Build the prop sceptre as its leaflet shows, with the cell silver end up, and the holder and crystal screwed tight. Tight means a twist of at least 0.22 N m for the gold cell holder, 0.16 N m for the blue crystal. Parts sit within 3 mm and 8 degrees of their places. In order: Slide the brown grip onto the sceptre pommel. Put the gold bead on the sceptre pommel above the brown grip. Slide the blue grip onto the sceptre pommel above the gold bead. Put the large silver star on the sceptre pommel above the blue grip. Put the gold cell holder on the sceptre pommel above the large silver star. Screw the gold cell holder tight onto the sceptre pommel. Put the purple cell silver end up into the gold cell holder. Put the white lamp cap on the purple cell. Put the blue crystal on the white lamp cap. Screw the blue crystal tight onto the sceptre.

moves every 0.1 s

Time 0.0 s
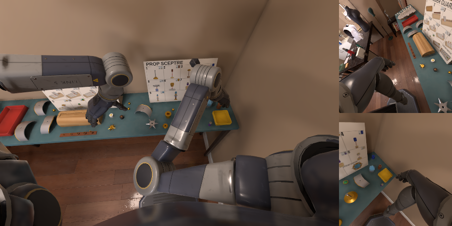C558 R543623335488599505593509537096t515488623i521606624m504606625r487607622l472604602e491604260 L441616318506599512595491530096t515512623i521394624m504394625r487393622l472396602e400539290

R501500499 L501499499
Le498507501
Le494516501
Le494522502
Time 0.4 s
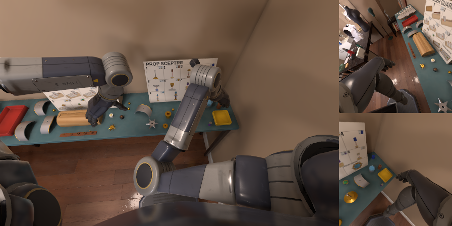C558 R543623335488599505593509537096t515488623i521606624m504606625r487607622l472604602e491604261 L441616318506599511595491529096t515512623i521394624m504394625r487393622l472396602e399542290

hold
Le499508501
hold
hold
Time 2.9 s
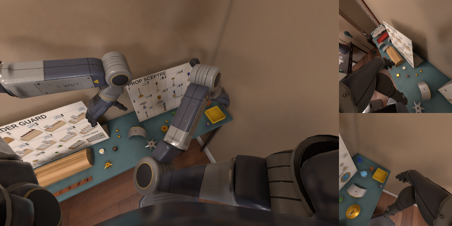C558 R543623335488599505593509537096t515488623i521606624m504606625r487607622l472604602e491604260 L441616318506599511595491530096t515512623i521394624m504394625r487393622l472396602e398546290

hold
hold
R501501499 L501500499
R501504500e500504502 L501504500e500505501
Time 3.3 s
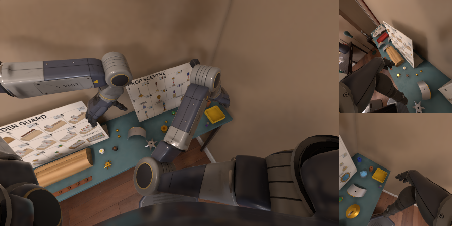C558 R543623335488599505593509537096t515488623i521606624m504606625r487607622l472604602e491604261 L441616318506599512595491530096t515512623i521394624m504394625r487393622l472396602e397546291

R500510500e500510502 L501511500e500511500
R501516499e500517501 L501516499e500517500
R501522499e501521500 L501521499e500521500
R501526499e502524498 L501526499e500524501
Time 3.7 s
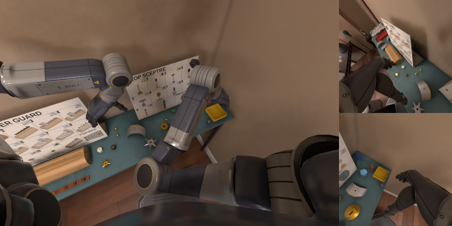C558 R543624335488599505593509537096t515488623i521606624m504606625r487607622l472604602e491604260 L441617318506599512595491530096t515512623i521394624m504394625r487393622l472396602e397546291

R501524499e501522499 L501524499e500523501
R501521499e500520501 L501520499e500521500
R500519499e499520501 L501519499e500520500
R501519499e500520501 L501519498e500520500
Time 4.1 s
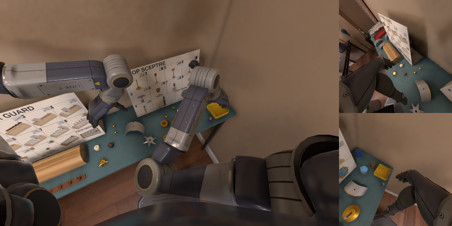C558 R543625335488599505593509537096t515488623i521606624m504606625r487607622l472604602e491605260 L441618318506599512595491530096t515512623i521394624m504394625r487393622l472396602e397547291

R501518499e500519501 L501518498e500519500
R501519498e500519501 L501518499e500519500
R501519499e499519501 L501518499e500520500
R501520499e500520501 L501519499e500521501
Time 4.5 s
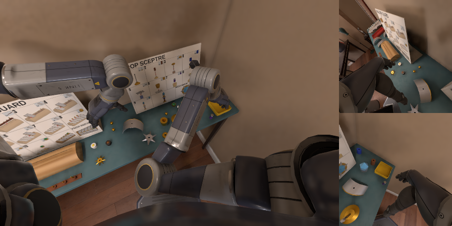C558 R543625335488599505593509537096t515488623i521606624m504606625r487607622l472604602e491604260 L441617318506599512595491530096t515512623i521394624m504394625r487393622l472396602e397546291

R501520499e500520501 L501520499e501521501
R501520499e500520501 L501520499e501520501
R501518499e499519502 L501518499e500520500
R501516499e499518503 L501516499e500519500
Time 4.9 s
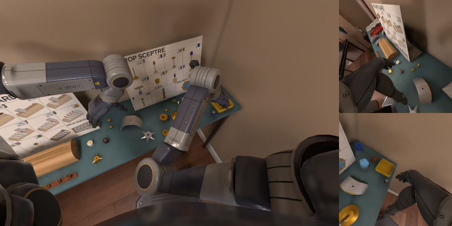C558 R543624335488599505593509537096t515488623i521606624m504606625r487607622l472604602e491604260 L441617318506599512595491530096t515512623i521394624m504394625r487393622l472396602e397546291

R501512499e498515504 L501511499e500516499
L501505499
R501501499
hold
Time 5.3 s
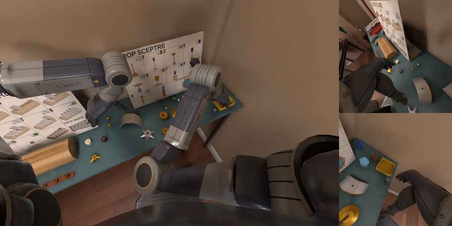C558 R543623335488599505593509537096t515488623i521606624m504606625r487607622l472604602e491604261 L441616318506599512595491530096t515512623i521394624m504394625r487393622l472396602e397546291

hold
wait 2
Ri499500500m500496500
Ri497500500m500476497r500484501l500495502
Ri496500500m501450480r500456492l502471507
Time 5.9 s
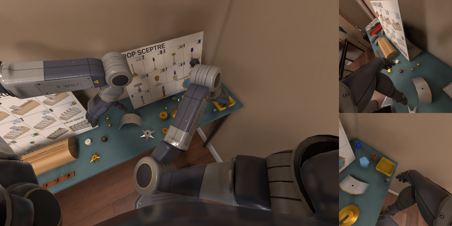C558 R543623335488599505593509537096t515488623i520606624m504598625r487603622l472603603e491604261 L441616318506599512595491530096t515512623i521394624m504394625r487393622l472396602e397547291

Ri495500500m502446456r502438465l506442491
Rm502467457r503454448l507442463
Rm501488475r502480458l505469455
Rr501497481l501494468
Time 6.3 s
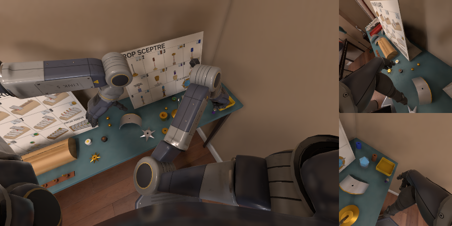C558 R543623335488599505593509537072t515488623i515605624m506545579r490540574l479538573e491604261 L441616318506599512595491530096t515512623i521394624m504394625r487393622l472396602e397547291

Rm500499495
Rr500500498l500500496
Rr500501497l500500498
R501499500
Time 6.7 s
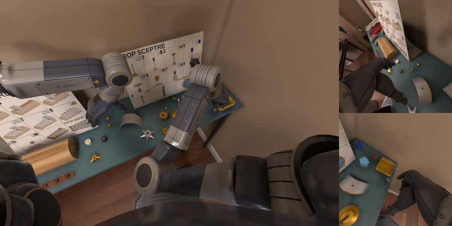C558 R543623335488599505593509537072t515488623i515605624m506544575r490540568l478539560e491604261 L441616318506599512595491530096t515512623i521394624m504394625r487393622l472396602e397547291

R502497503502500500500
R503495507503500500500r500500499e503502507
R504492511505501500500e505504510
R505489515506501500500e506504513
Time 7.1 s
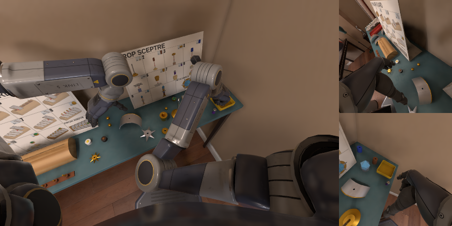C558 R544621338488599510593508536072t515488623i515605624m506544574r490540566l478539560e492605263 L441616318506599512595491530096t515512623i521394624m504394625r487393622l472396602e397547291

R507486519508501500500e507504515
R508483521509501500500e509504517
R510480524511500499500e511506519
R511478526512500499500e514507521
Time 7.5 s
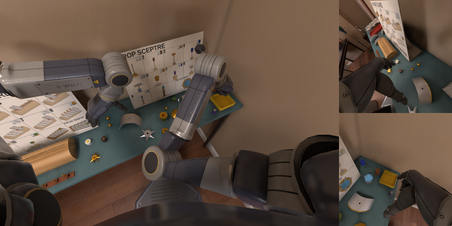C558 R547613348489597523593502536072t515488623i515605624m506544574r490540566l478539560e495607270 L441616318506599512595491530096t515512623i521394624m504394625r487393622l472396602e397547291

R512476527512500498500e517507523
R514473528513500497500e520507523
R514472528513500497500e523508524
R514472528513500497500e526509524
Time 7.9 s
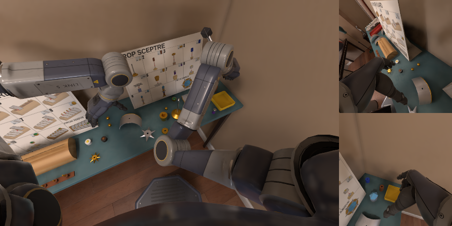C558 R553602362493591540593492536072t515488623i515605624m506544574r490540566l478539560e504610281 L441616318506599512595491530096t515512623i521394624m504394625r487393622l472396602e397547291

R515472527513499496500e529509523
R515473526512498495500e531509521
R515476525511497494500e534510519
R514480524510497494500e537510517
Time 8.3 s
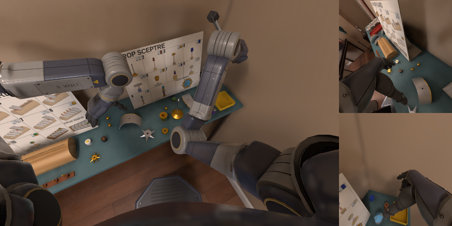C558 R559590374498583555591479535072t515488623i515605624m506544574r490540566l478539560e517614290 L441616318506599512595491530096t515512623i521394624m504394625r487393622l472396602e397547291

R513485522508497493500e539510514
R513491521506497494500e541509511
R513497519504496494500e542508508
R512502518503495494500e542508504
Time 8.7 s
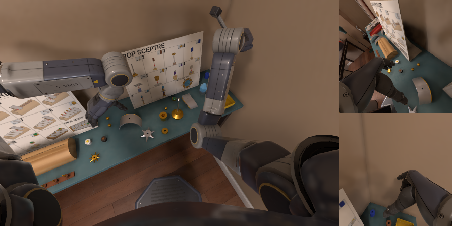C558 R565585385503578562587467537072t515488623i515605624m506544574r490540566l478539560e534617295 L441616318506599512595491530096t515512623i521394624m504394625r487393622l472396602e397546290

R511506517502494495500e542507501
R509508516502493497500e542505499
R506509515502492498500e541503498
R502508514502490498500e540501497
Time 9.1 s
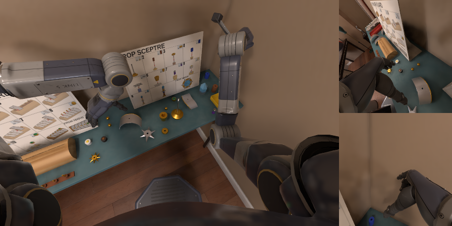C558 R568589393502577564580461545072t515488623i515605624m506544574r490540566l478539560e552620295 L441616318506599512595491530096t515512623i521394624m504394625r487393622l472396602e397547290

R499507512502489499500e540499495
R497507510502488501500e539497494
R496509508501487502500e538496492
R496513505500487502500e537495490
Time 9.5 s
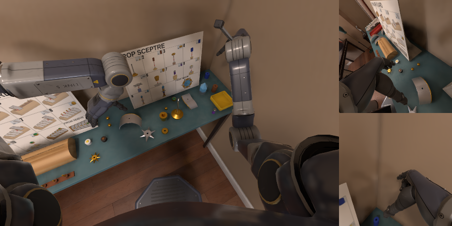C558 R567592397492575565572459556072t515488623i515605624m506544574r490540566l478539560e570619293 L441616318506599512595491530096t515512623i521394624m504394625r487393622l472396602e397547290

R496518501498488503500e536494488
R498523497497490504500e533494486
R500526494496491505500e531494484
R502528491495492506500e528494483
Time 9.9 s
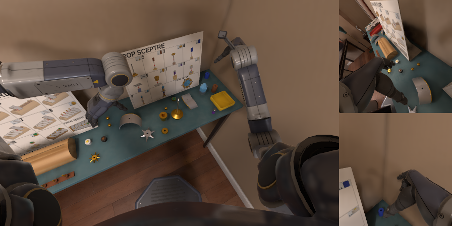C558 R565603397476577559563466570072t515488623i515605624m506544574r490540566l478539560e584617286 L441616318506599512595491530096t515512623i521394624m504394625r487393622l472396602e397547290

R504530489494494506500e525494482
R505531487493495507500e523494482
R506531486493496507500e521494483
R506529485493497507500e518495483
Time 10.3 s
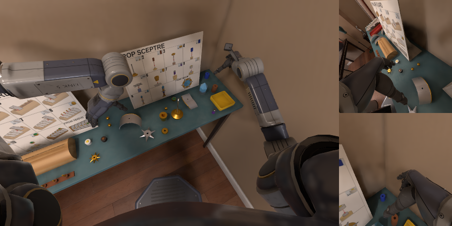C558 R567617392464580549560480577072t515488623i515605624m506544574r490540566l478539560e594614278 L441616318506599512595491530096t515512623i521394624m504394625r487393622l472396602e397547291

R506526484494498507500e515495484
R506524484494499507500e513495485
R505521485495500506500e511496487
R504518487495500505500e509496489
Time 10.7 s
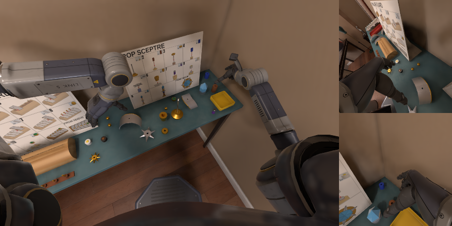C558 R569628385456579541561493579072t515488623i515605624m506544574r490540566l478539560e600613271 L441616318506599512595491530096t515512623i521394624m504394625r487393622l472396602e397547291

R503514489496500504500e507497492
R503511491497500503500e505497494
R502507494498500502500e503498496
R501503496499500501500e501499499
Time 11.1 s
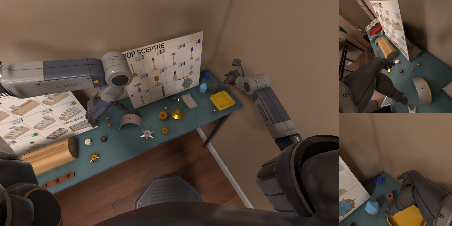C558 R570634382452579538561499579072t515488623i515605624m506544574r490540566l478539560e602612267 L441616318506599512595491530096t515512623i521394624m504394625r487393622l472396602e397547291

Re501499500
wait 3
R500499499
hold
R500498498
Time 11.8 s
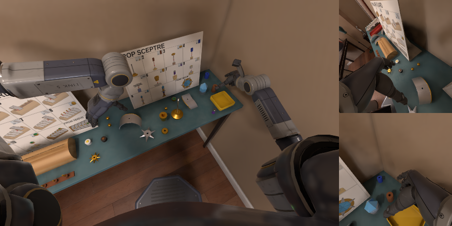C558 R570634381451579537561500579072t515488623i515605624m506544574r490540566l478539560e602612267 L441616318506599512595491530096t515512623i521394624m504394625r487393622l472396602e397547291

hold
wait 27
Rt500506502i500488502
Rt500512502i500483502
Rt500511501i500485501
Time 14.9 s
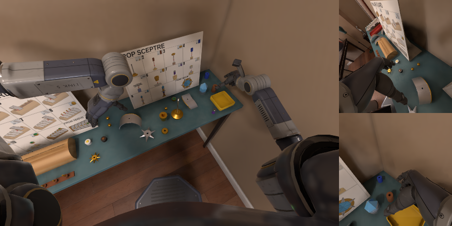C558 R570634381451579537561500579060t515493625i515594626m506544574r490540566l478539560e602612267 L441616318506599512595491530096t515512623i521394624m504394625r487393622l472396602e397547291

Rt500511500i500489500
Rt500509499i500489500
Rt500510500i500490500
Rt500511500i500496500
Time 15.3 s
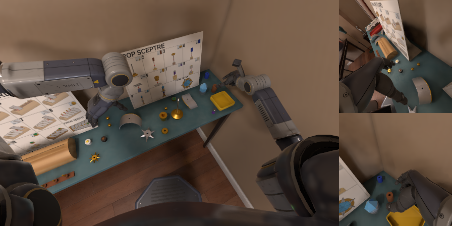C558 R570634381451579537561500579040t515507624i515580626m506544574r490540566l478539560e602612267 L441616318506599512595491530096t515512623i521394624m504394625r487393622l472396602e397547291

Rt500503500i500497500
Rt500514499i501485498m500500498r500500498l501500498
Rt500503500i500499500m501500500r499500500l501500500
Rt500500499i500502500m500500501r500500501
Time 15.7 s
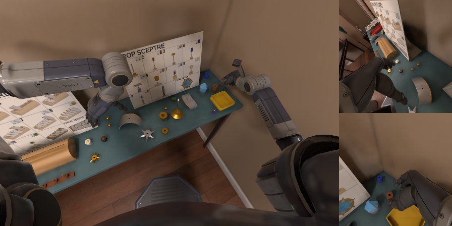C558 R570634381451579537561500579023t515518624i516570625m506544573r490540565l479539559e602612267 L441616318506599512595491530096t515512623i521394624m504394625r487393622l472396602e397547291

Rt500498500i500507500m500500501r500500501l500500501
Ri500503500
hold
hold
hold
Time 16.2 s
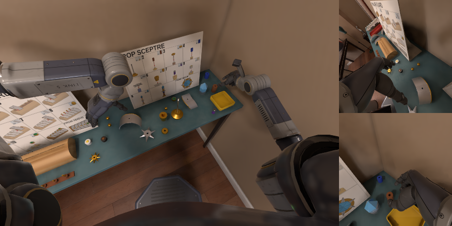C558 R570634381451579537561500579029t515516624i515578625m506544574r490540566l479539560e602612267 L441616318506599512595491530096t515512623i521394624m504394625r487393622l472396602e397547291

R498510499500502500500
R497521499500504500500
R496526499500505501500
R495525500500504501500
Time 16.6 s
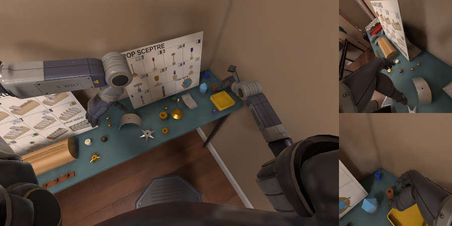C558 R569643381453579540565501576029t515516624i515578625m506544574r490540566l479539560e598616265 L441616318506599512595491530096t515512623i521394624m504394625r487393622l472396602e397547291

R494520503500503500500e491507502
R494515506e494503506
R494512507e495502508
R494509507e496501508
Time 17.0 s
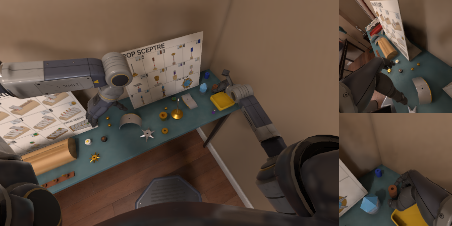C558 R567650384453579541566501575029t515516624i515578625m506544574r490540566l479539560e595618267 L441616318506599512595491530096t515512623i521394624m504394625r487393622l472396602e397547291

R497504504e498500505
Re499500502
hold
hold
Rt500505500i500495500
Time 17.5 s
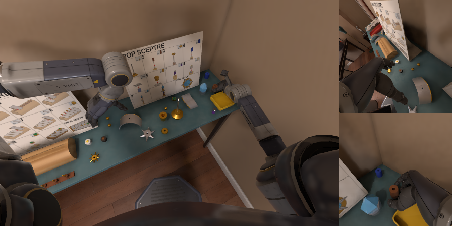C558 R566650385454579541567501575029t515517624i515577625m506544574r490540566l479539560e594619268 L441616318506599512595491530096t515512623i521394624m504394625r487393622l472396602e397547291

hold
Rt500505500i500495500
Rt500504500i500495500
Rt500504500i500495500
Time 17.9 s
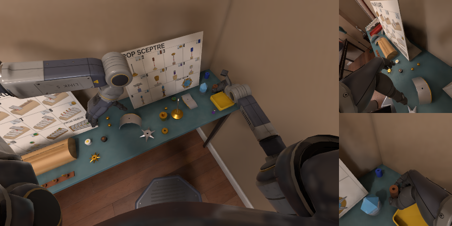C558 R566650385454579541567501575019t515523624i515571625m506544574r490540566l479539560e594619268 L441616318506599512595491530096t515512623i521394624m504394625r487393622l472396602e397547291

Rt500504500i500495500
Rt500504500i500495500
Rt500504500i500495500
Rt500504500i500495500
Rt500503499i500496499
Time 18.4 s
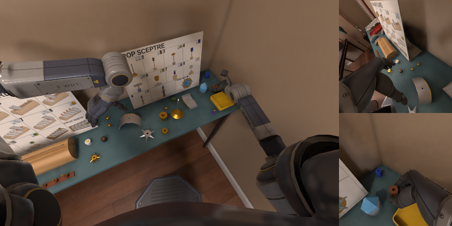C558 R566650385454579541567501575014t516526625i515566626m506544574r490540566l479539560e594619268 L441616318506599512595491530096t515512623i521394624m504394625r487393622l472396602e397547291

Rt500508498i501491497m500500497r500500497l500500498
Rt501514496i502486495l501500497
Rm500500497r500500497
Rt501515496i502487496m500500497r500500497l501501497
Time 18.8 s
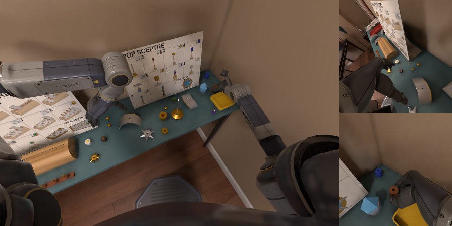C558 R566650385454579541567501575012t515527624i516564625m506544571r490540563l479539557e594619268 L441616318506599512595491530096t515512623i521394624m504394625r487393622l472396602e397547291

Rm500500497r500500497
Rm500500497r500500497l500500498
Rm500500497r500500497l500500498
R499492498
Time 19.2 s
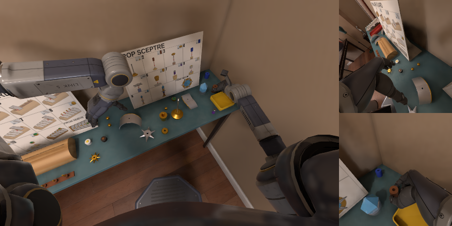C558 R566650385454579541567501575012t515527624i516564625m507544568r490540560l479540554e594619268 L441616318506599512595491530096t515512623i521394624m504394625r487393622l472396602e397547291

R499481496501499500500m500500497r500501497l500501498
R496472488501496500500e511492497
R490470476500490500500m500500497l500501498
R483471467500486500500
